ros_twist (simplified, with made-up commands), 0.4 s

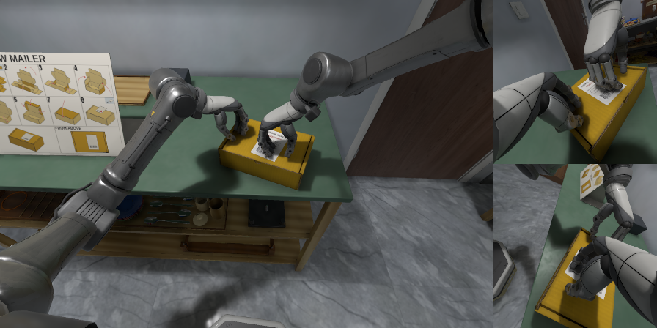R 578 -23 95, -16 -17 -97, 26 94 -21, 32, tips 15 26 134, 25 74 136, 7 74 136, -11 75 131. L 640 100 92, -5 -29 -96, -72 68 -16, 17, tips 16 -34 135, 25 -67 135, 6 -67 135, -12 -68 131. Base. Camera 132 10 561, 64 8 -76, 12 -99 0

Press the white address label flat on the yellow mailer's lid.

right_twist: {linear: {x: -0.017, y: -0.052, z: 0.083}, angular: {x: 0.00, y: 0.00, z: 0.00}}
right_gripper: {position: 0.033}
right_thumb: {thumb_x: 0.000, thumb_y: 0.000, thumb_z: 0.000}
right_index: {index_x: -0.003, index_y: 0.000, index_z: 0.003}
right_middle: {middle_x: 0.001, middle_y: -0.009, middle_z: -0.003}
right_ring: {ring_x: 0.000, ring_y: 0.000, ring_z: 0.000}
left_twist: {linear: {x: 0.013, y: 0.048, z: 0.078}, angular: {x: 0.00, y: 0.00, z: 0.00}}
left_gripper: {position: 0.018}
left_thumb: {thumb_x: 0.001, thumb_y: -0.004, thumb_z: -0.002}
left_index: {index_x: 0.000, index_y: 0.000, index_z: 0.000}
left_middle: {middle_x: 0.000, middle_y: 0.000, middle_z: 0.000}
left_ring: {ring_x: 0.000, ring_y: 0.000, ring_z: 0.000}
cmd_vel: {linear: {x: 0.000, y: 0.000}, angular: {z: 0.000}}
